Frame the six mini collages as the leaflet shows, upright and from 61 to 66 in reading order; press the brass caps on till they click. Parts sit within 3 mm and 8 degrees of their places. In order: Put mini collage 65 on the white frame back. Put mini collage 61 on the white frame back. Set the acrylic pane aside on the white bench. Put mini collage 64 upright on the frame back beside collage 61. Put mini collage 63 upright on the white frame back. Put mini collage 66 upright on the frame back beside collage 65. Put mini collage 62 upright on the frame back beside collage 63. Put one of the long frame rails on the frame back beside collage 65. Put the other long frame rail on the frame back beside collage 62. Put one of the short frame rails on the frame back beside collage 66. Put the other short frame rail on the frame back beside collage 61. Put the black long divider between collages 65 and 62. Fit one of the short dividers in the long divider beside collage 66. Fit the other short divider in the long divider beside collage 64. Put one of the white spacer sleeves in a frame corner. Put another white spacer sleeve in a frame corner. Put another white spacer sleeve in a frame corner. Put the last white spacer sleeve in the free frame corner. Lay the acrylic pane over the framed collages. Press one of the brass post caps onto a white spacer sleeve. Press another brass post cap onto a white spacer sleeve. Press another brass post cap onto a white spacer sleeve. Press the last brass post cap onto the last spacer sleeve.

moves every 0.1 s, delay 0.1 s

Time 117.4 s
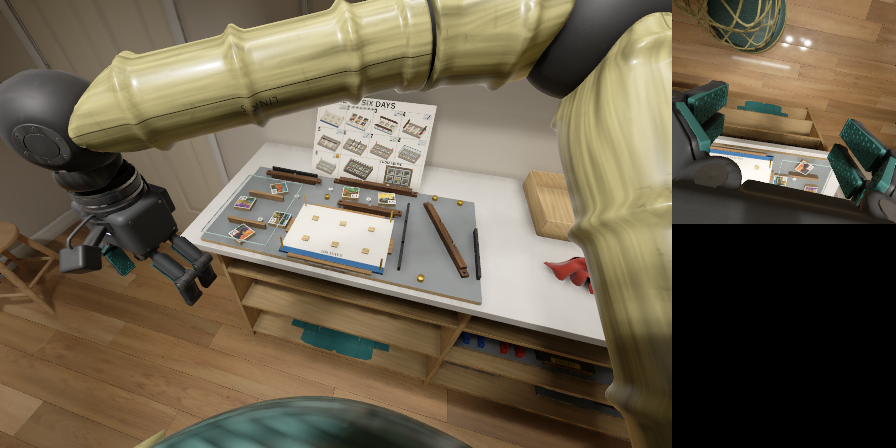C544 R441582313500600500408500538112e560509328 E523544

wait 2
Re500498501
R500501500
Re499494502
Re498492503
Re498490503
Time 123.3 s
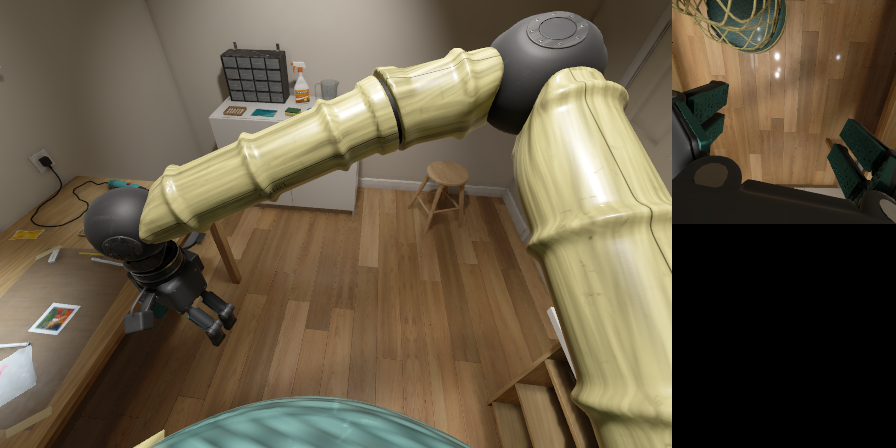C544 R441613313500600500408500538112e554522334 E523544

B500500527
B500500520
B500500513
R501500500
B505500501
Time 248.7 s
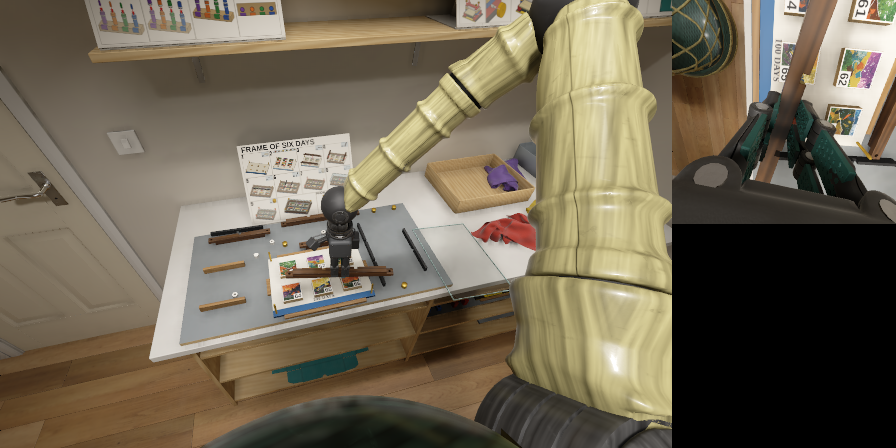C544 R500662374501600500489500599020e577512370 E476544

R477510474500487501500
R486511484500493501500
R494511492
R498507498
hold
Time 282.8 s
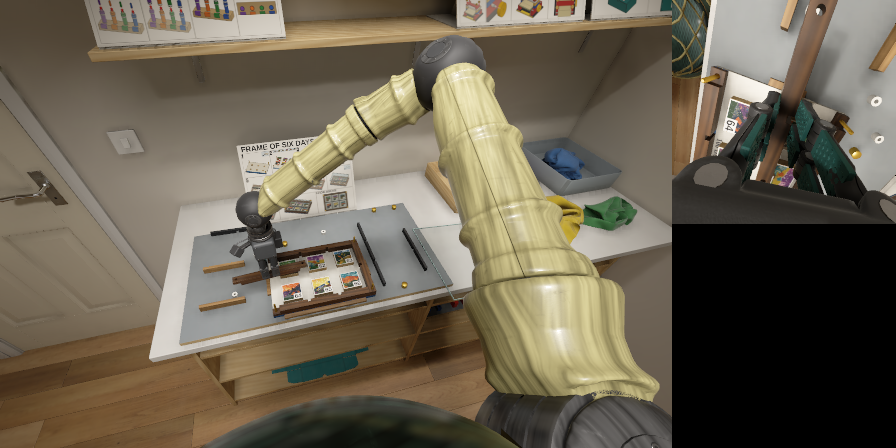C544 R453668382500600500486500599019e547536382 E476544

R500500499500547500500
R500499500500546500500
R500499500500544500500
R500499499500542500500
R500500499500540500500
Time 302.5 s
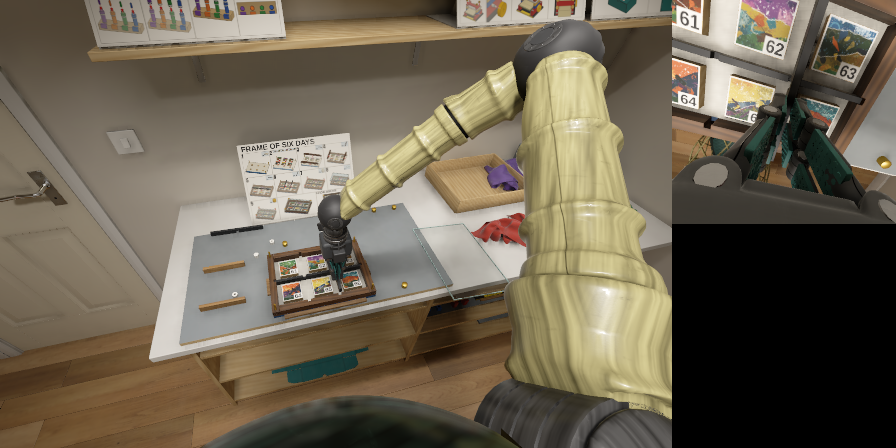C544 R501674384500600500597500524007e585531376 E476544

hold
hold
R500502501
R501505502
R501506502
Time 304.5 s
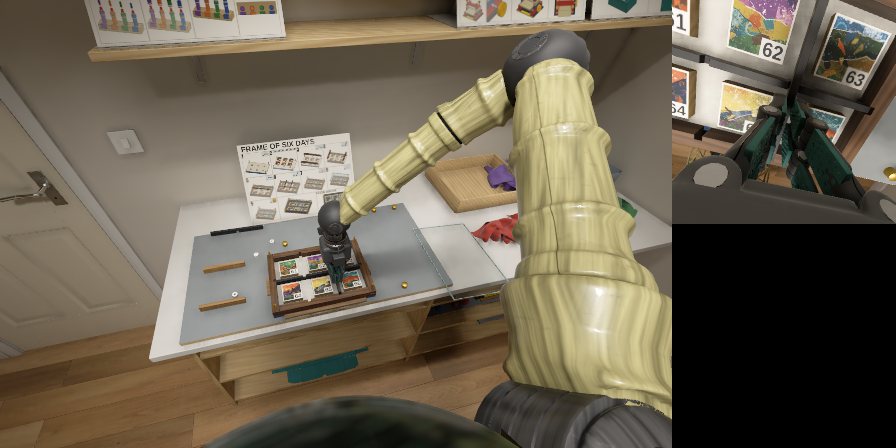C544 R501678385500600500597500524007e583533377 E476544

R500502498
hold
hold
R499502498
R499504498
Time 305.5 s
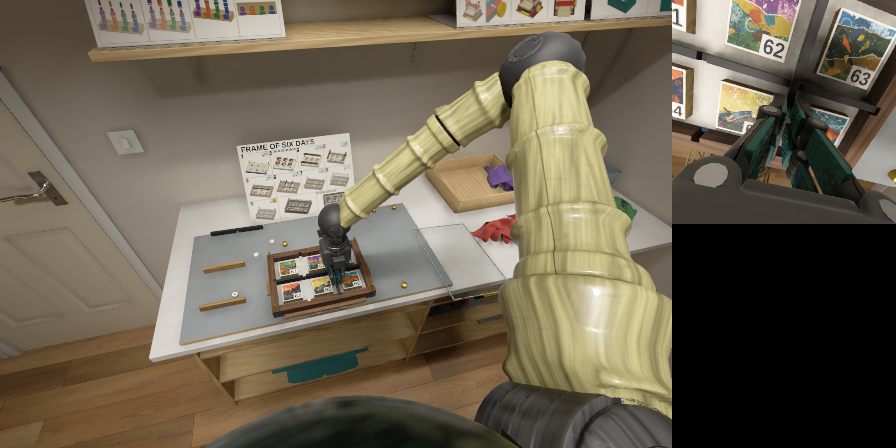C544 R501680385500600501597500524007e583534378 E476544

hold
R500502500
R500502498
hold
R499500499
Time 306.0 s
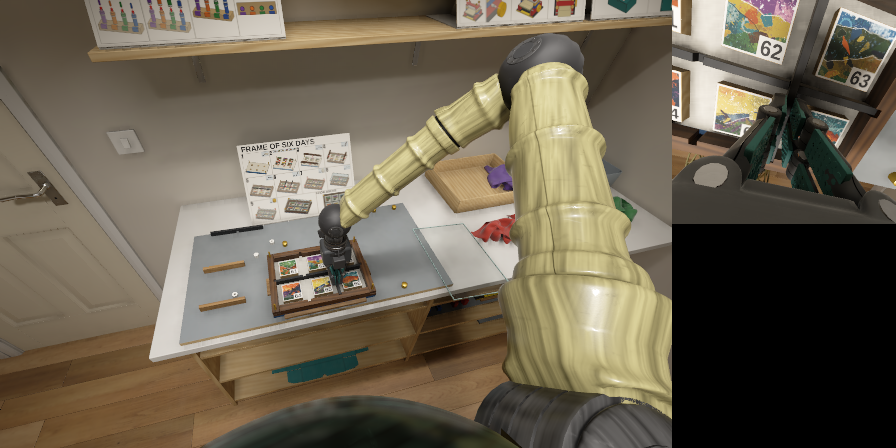C544 R501681385500600500597500524007e583535378 E476544

hold
hold
R500499500500500500510
R500500500500500500507
hold
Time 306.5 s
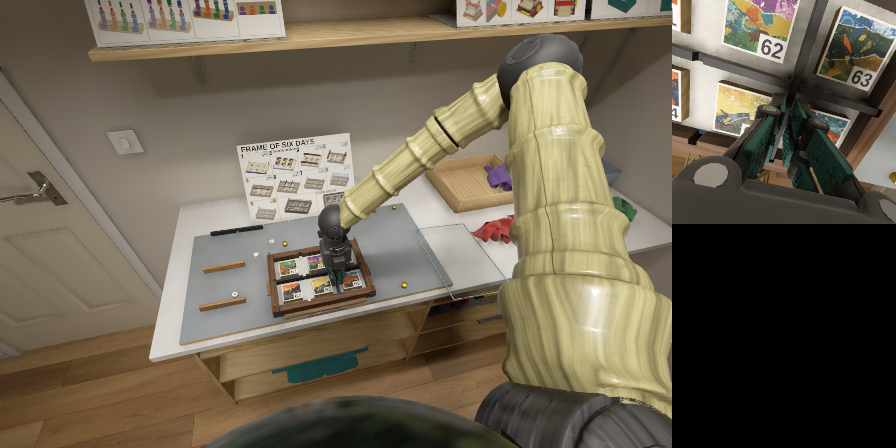C544 R501681385500600500597500524017e583535378 E476544

hold
R499498500
R497490501
R493483503500498500511
R482482512500493500500
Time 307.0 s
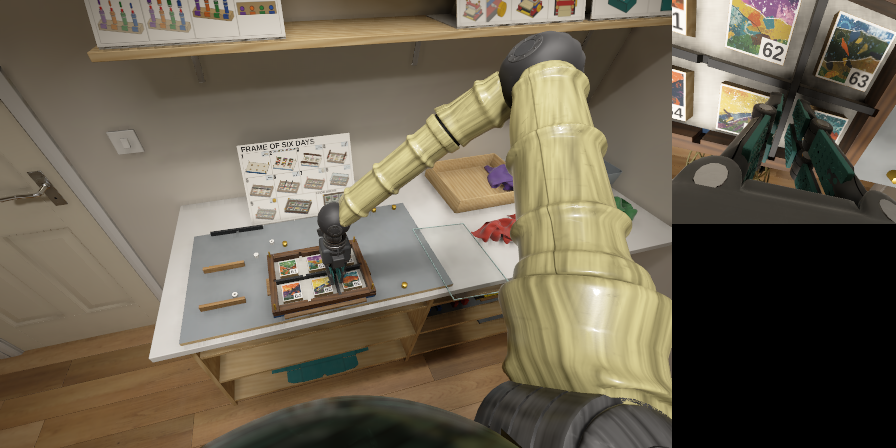C544 R500677385500600500597500525018e583533377 E476544

R469485521500487500500
R461490527500483499500
R459495529500481499500
R460497528500479500500
R461498528500478501500
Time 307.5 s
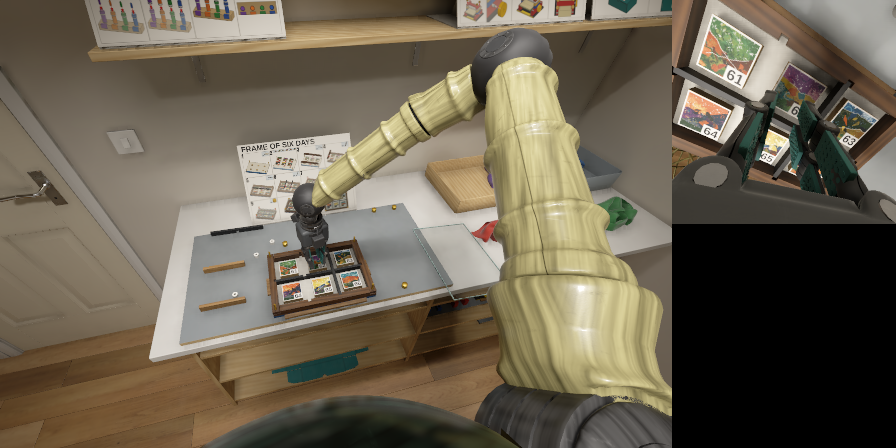C544 R479672400501600500582499557026e568535381 E476544

R462499527500477501500
R461500527500477501500
R462500527501477500500
R462500526501476500500
R463500526501476501500
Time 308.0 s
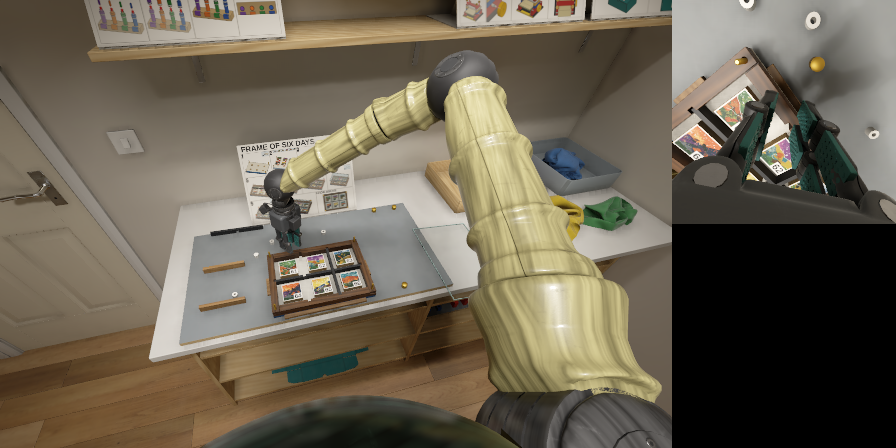C544 R458672415501600499550500587026e553544384 E476544

R462500527501476501500
R462500527501476500500
R461500527501477500500
R461500527501478501500
R461500528501478501500
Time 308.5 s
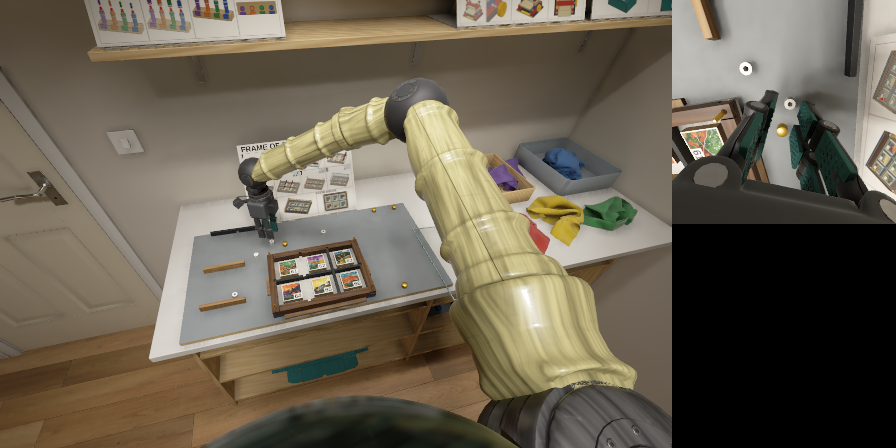C544 R438672429500600500509500600026e535556385 E476544

R460502528501479500500
R460504528501481500500
R465507525501485500500
R472510520501489501500
R482512512501493501500
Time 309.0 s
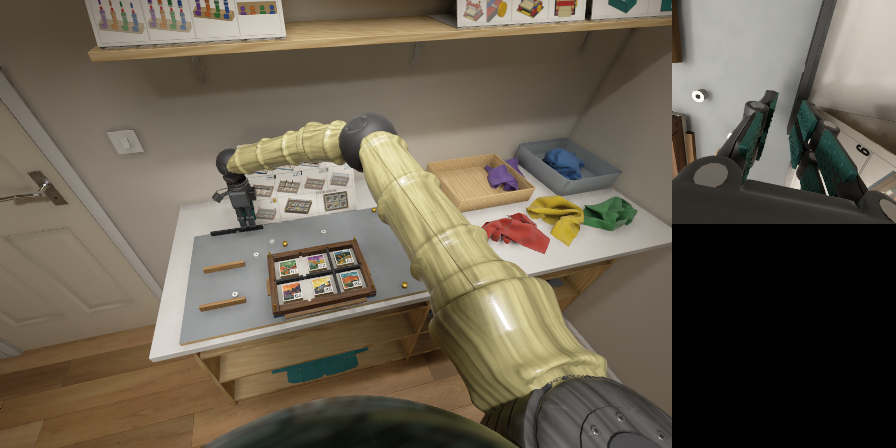C544 R421675441500600499482501598026e514571382 E476544

R493512506
R498507502
hold
R500500500501500500500
hold
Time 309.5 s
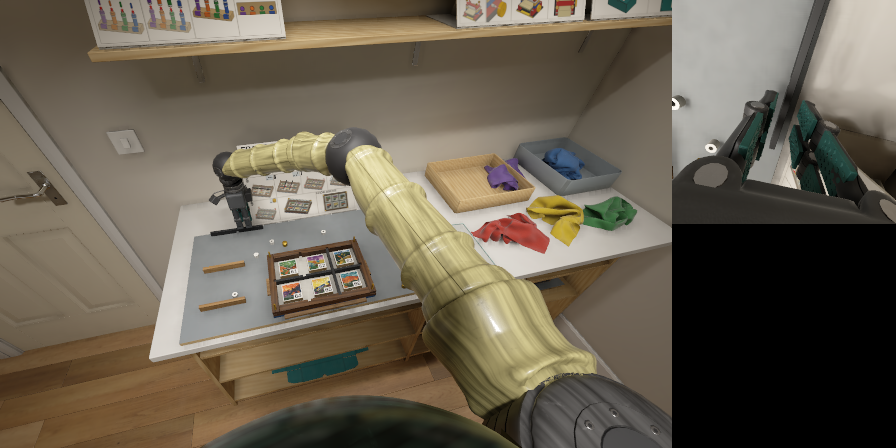C544 R418678443500600500479500598026e510575381 E476544

hold
hold
R500506500500500500494
R500512500
R500514500
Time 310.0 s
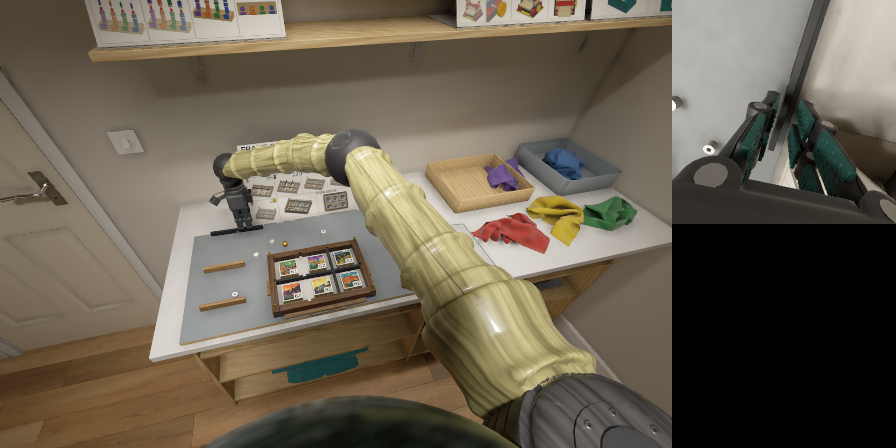C544 R418681443500600500479500598020e510577381 E476544

R500510500
R500505500
hold
hold
R500500499500500500480
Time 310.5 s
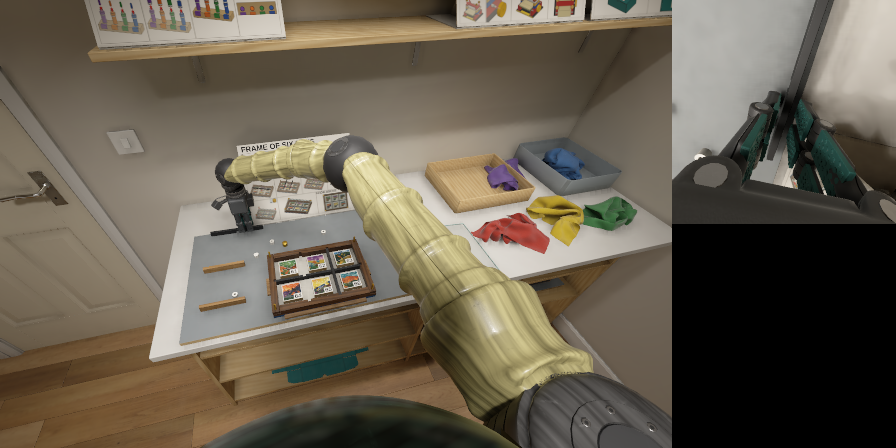C544 R419684443500600500479500598020e509578380 E476544

hold
hold
hold
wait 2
R499489500
R501479498500501500500
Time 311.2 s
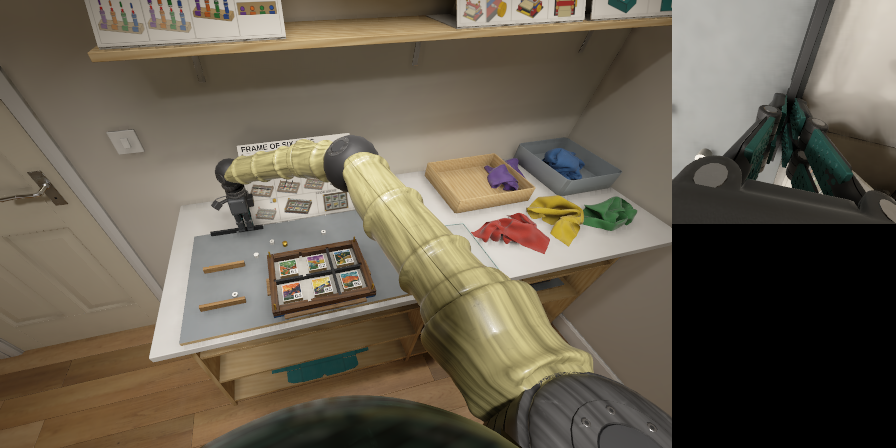C544 R419683443500600500479500598007e510577380 E476544

R507469492500505500500
R515468484500509500500
R523472476500514500500
R530482469499519500500
R532491467499521500500e535466504
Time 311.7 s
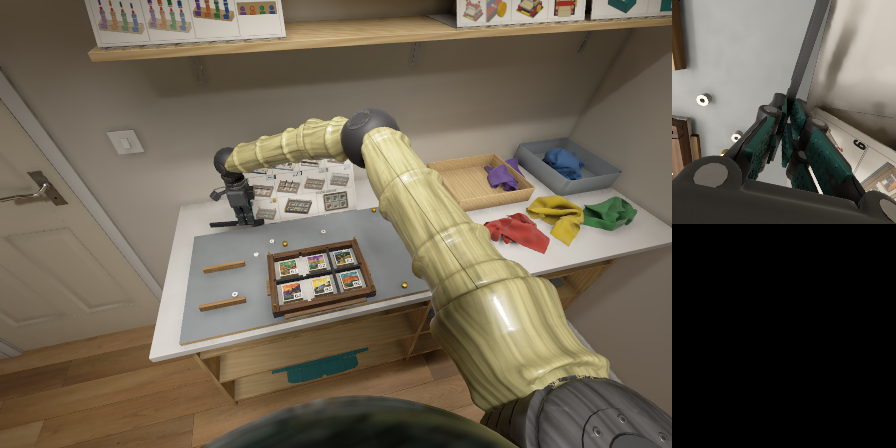C544 R426670435500600501496499600007e525560384 E476544

R531495467499522500500e530470502
R530498467499524500500e529476501
R530499467499525500500
R530500468498525500500
R530500468498525499500
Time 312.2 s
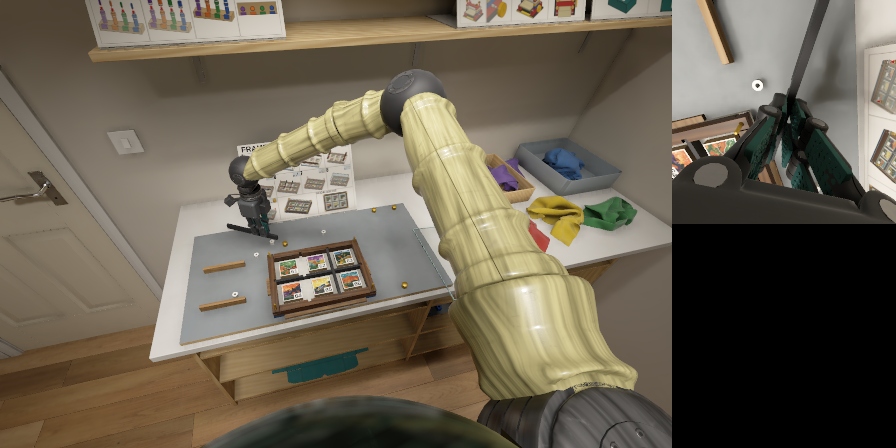C544 R442668418500600501538499593007e541546384 E476544

R529500468499525499500
R529500468500525500500
R530500468499525500500
R530500468499525500500
R530500468499524499500
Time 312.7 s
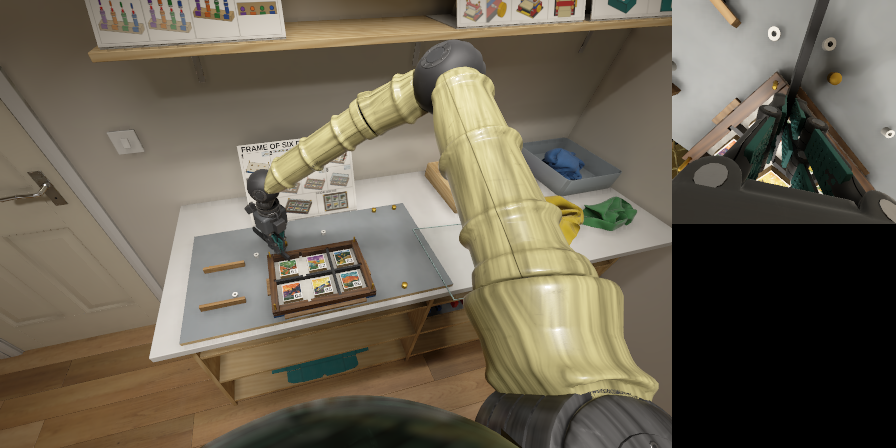C544 R458668401500600501575500566007e552535382 E476544

R530501467499523499500
R530502466500521500500
R530504467500520500500
R527507471499516499500
R521510477499512499500
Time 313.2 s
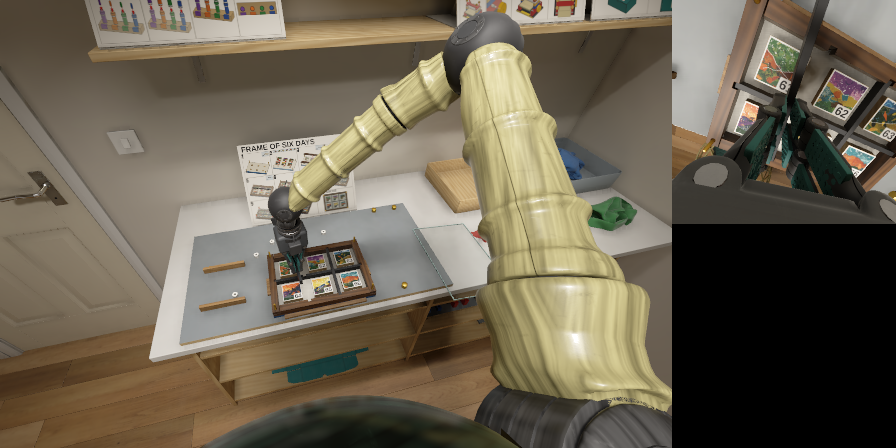C544 R475670383500600501596500529007e560527379 E476544

R513512486499507500500
R505511494
R502507498
hold
hold
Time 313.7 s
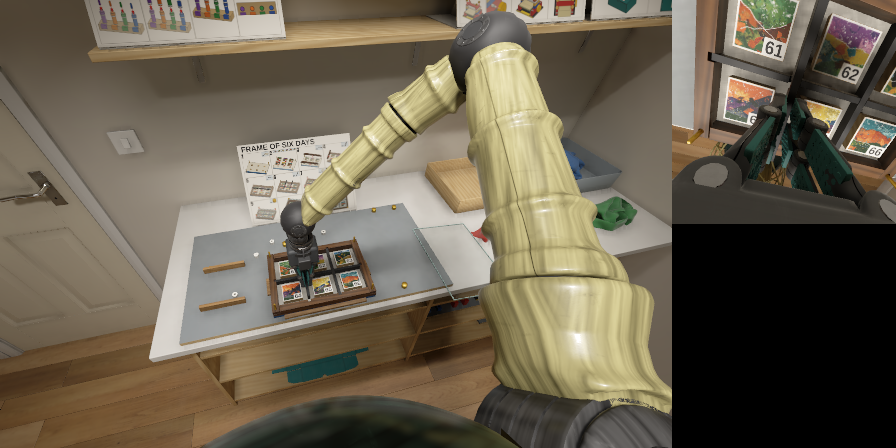C544 R479674379500600500597500523007e561528379 E476544

hold
R499503500501500499500
R500506501
R500506501
R500505500
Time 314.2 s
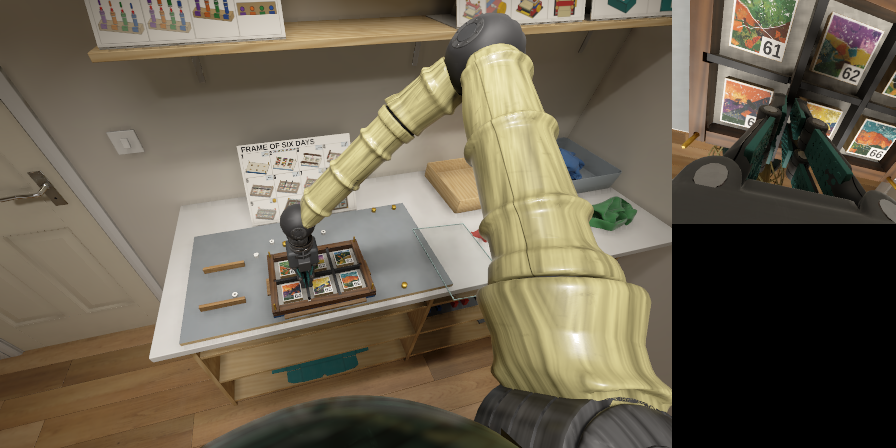C544 R479676379501600500597499523007e559529380 E476544

R499503499
R498501499
R498501499
R498501499
R498500500
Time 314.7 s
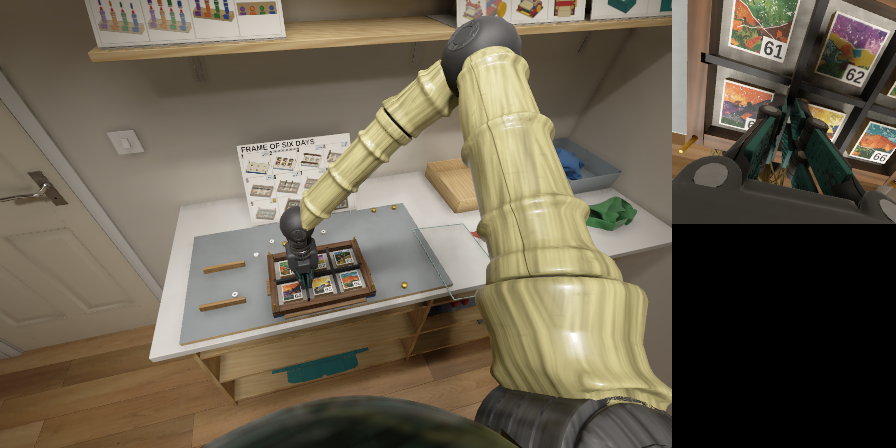C544 R478677379501600500597499523007e558530380 E476544

hold
R500501499
R501502499
R501502500
R501502501
R500502502
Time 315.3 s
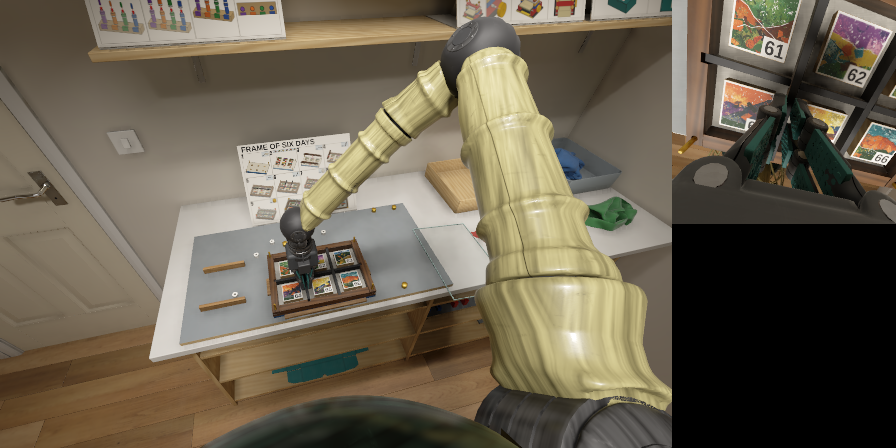C544 R478678379500600501597500523007e558530380 E476544

R500502502
R500503500
R500502499
R500502498
hold
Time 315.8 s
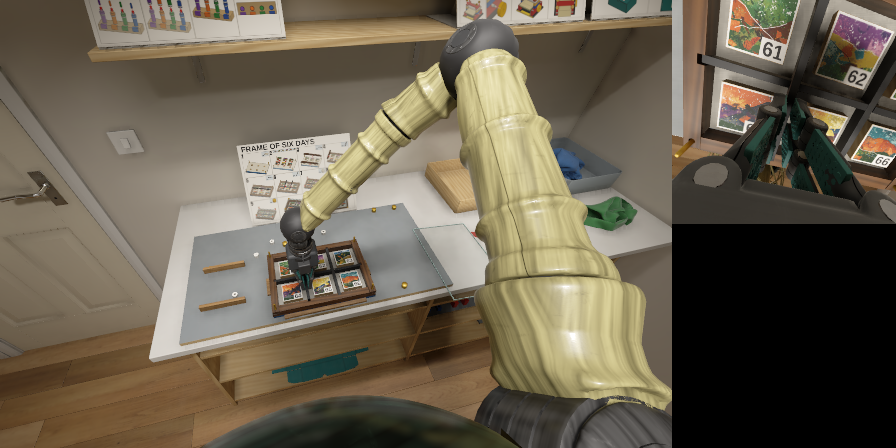C544 R478679379501600500597499523007e558531381 E476544

hold
R500499500
hold
R500501499
R499504498
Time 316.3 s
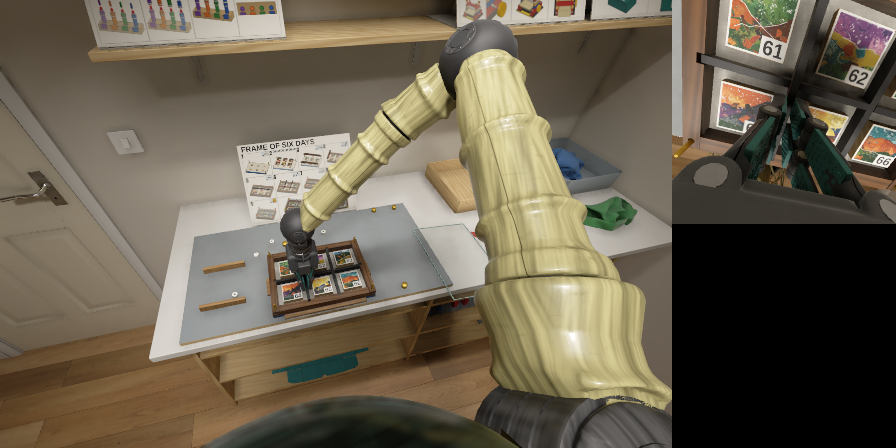C544 R478679379501600500597499523007e558531381 E476544

R499504499
R500502501
R501502502
R502502502
R502502502
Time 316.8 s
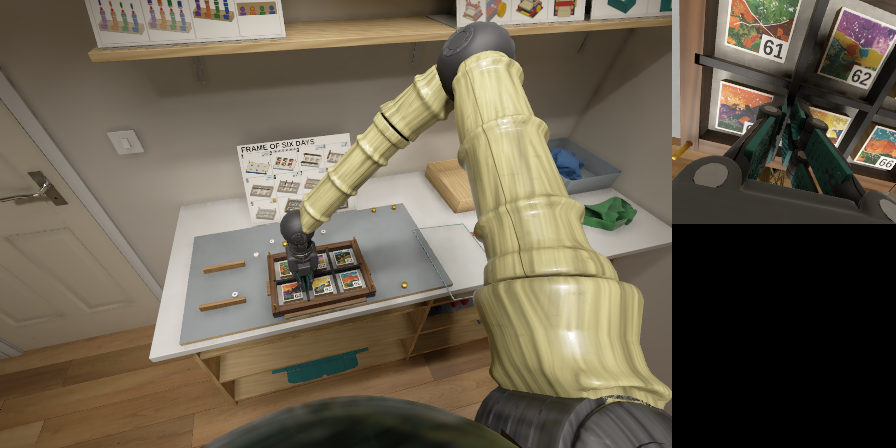C544 R478680379500600501597499523007e557532381 E476544

R501502502
R500503501
R500504499
hold
R500504499
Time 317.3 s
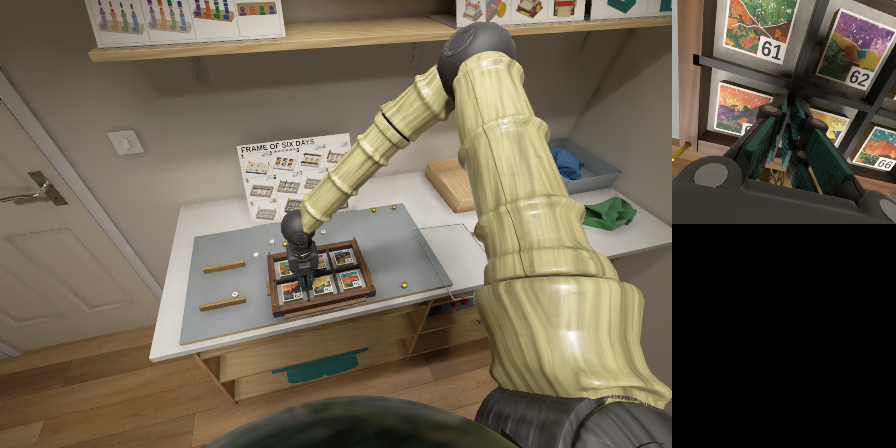C544 R478680379500600501597499523007e557531381 E476544

hold
hold
R500501499
R500500499
R499500501
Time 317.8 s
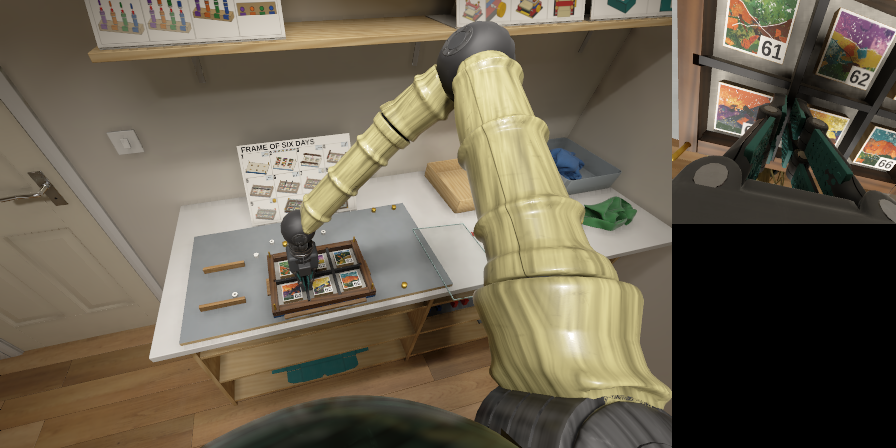C544 R479680379501600501597499523007e557531381 E476544

hold
R499501501
R498501499
R498501498
R499501497
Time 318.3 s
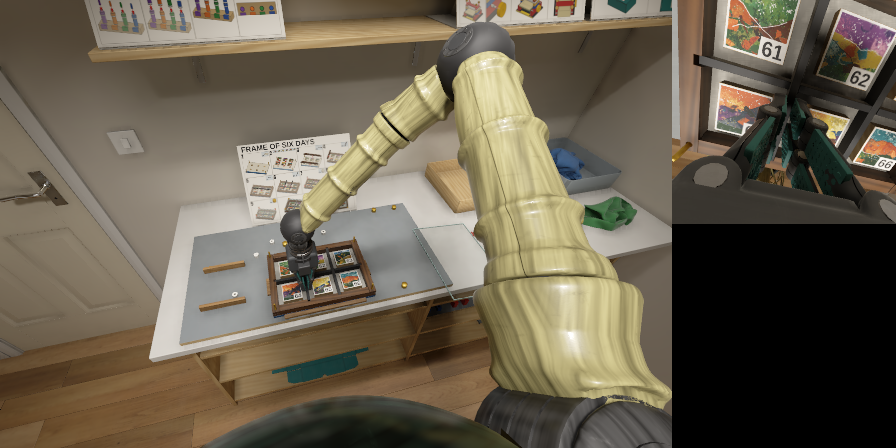C544 R478680379501600501597499523007e556531381 E476544

R501501497
hold
R502501499
R503502501
R502502502
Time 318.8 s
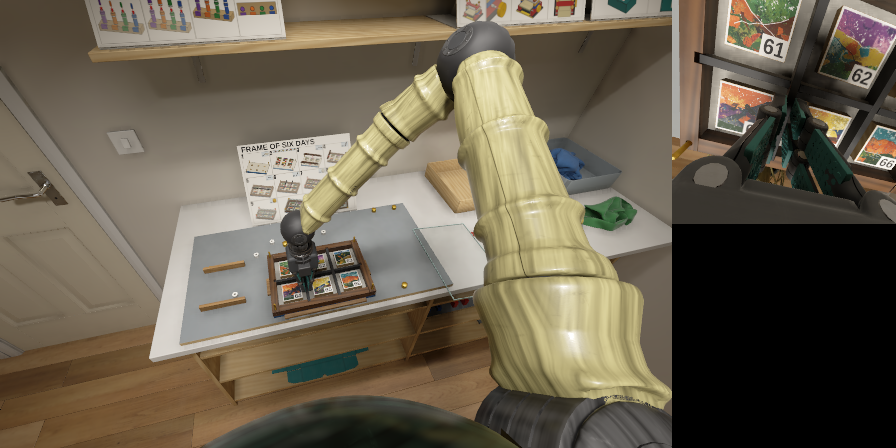C544 R479680379500600501597500524007e558531381 E476544

R501502502
R499500502
R498500501
R498501500
R499501498
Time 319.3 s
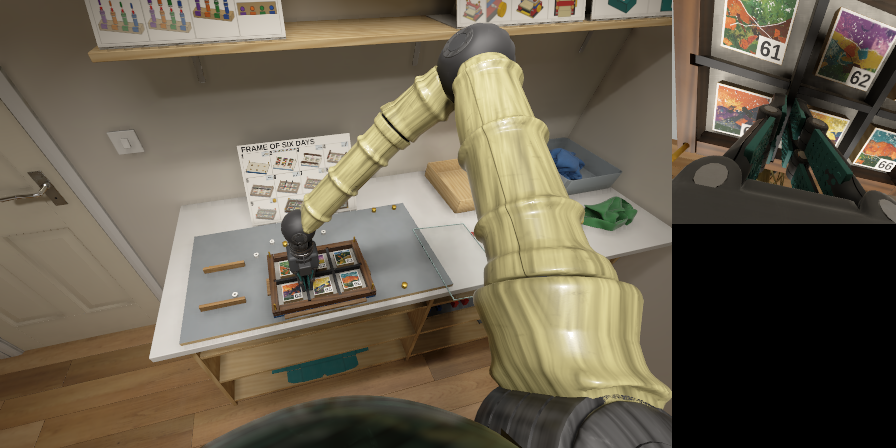C544 R479681379501600500597499523007e557532381 E476544

hold
R500500499
hold
hold
R500500500500500500510
R500499500500500500507
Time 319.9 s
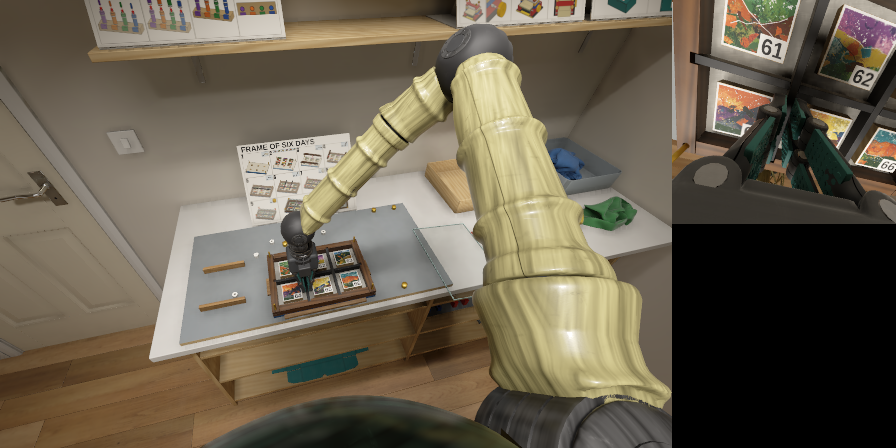C544 R479681379501600500597499523007e557532381 E476544

hold
hold
R499495500
R497486501
R488479508500500500524
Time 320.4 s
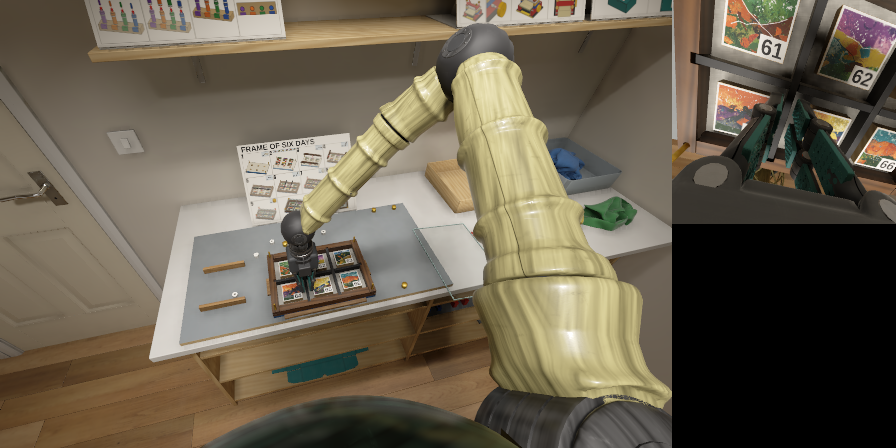C544 R478679379501600500597499523014e558530380 E476544

R474477518
R462481527
R456489531
R453495533
R452498534
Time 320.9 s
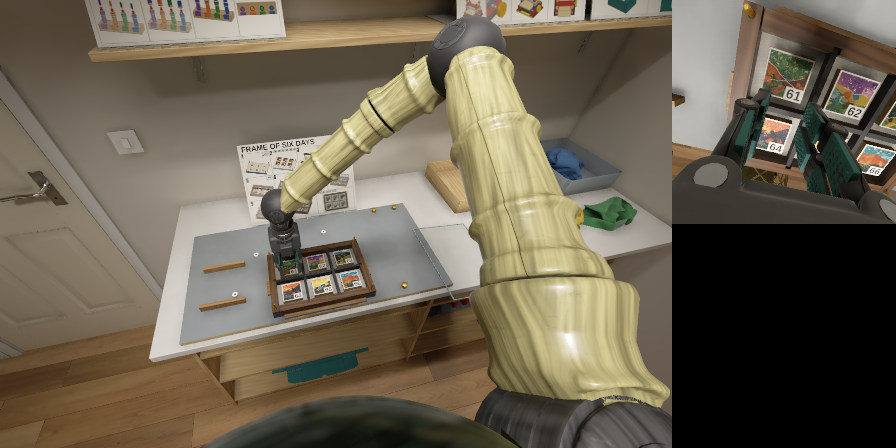C544 R462670391501600500597499523039e547532381 E476544

R453499534
R453501533
R458504530
R466510524
R477513516
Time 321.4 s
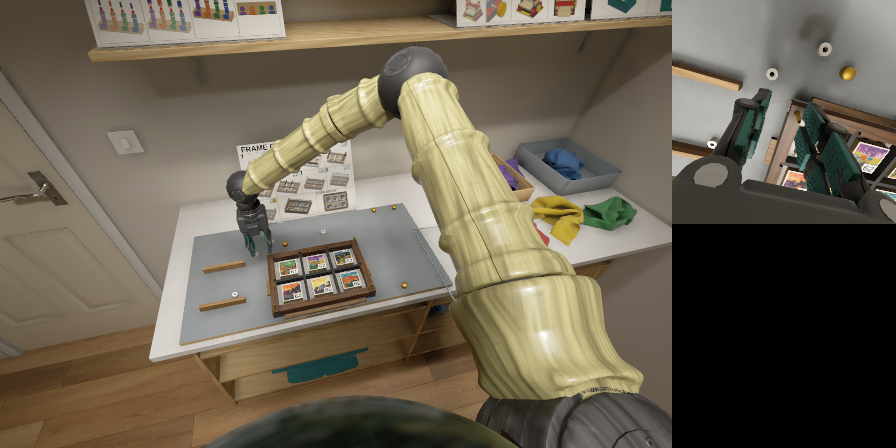C544 R438671408501600499597499523039e530544382 E476544

R489515508
R497511503
hold
hold
hold
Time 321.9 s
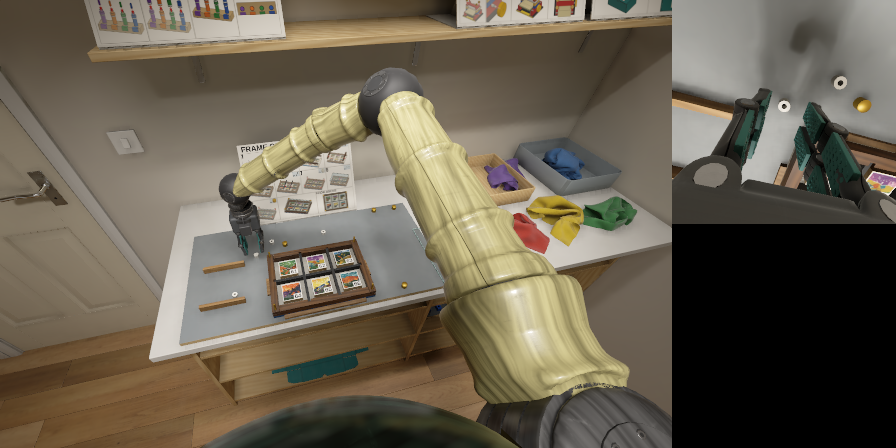C544 R433676412501600500597499523039e526548383 E476544

R500507500500500501486
R500514500
R500520500
R500520500
R500517500
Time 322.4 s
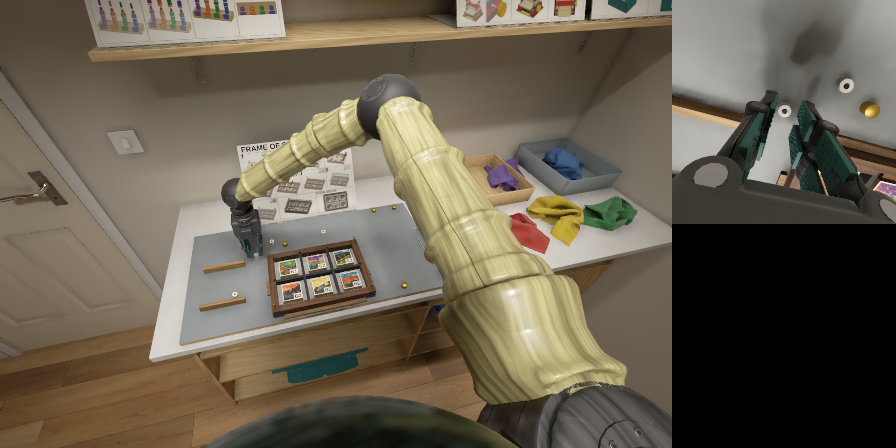C544 R433684412500600500597500523025e525553383 E476544

R500511500
R500505500
hold
hold
R500499500501499500475
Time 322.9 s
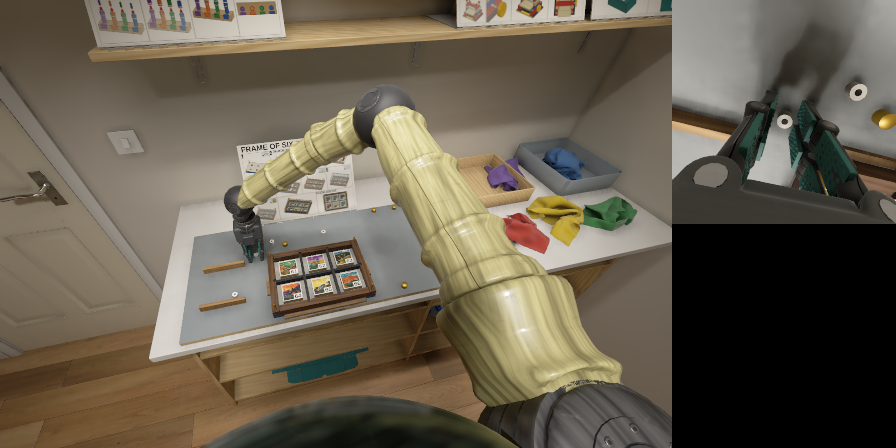C544 R433687412500600500597500523025e524555383 E476544

hold
R500500500500500500500
hold
hold
hold
R500490499
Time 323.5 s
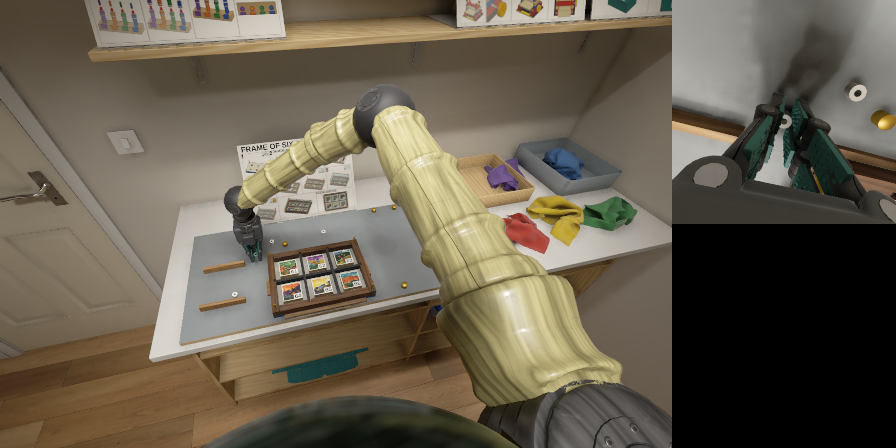C544 R433687412500600500597500524011e524555383 E476544

R500479499
R503466498
R507460496
R515463493
R524475488
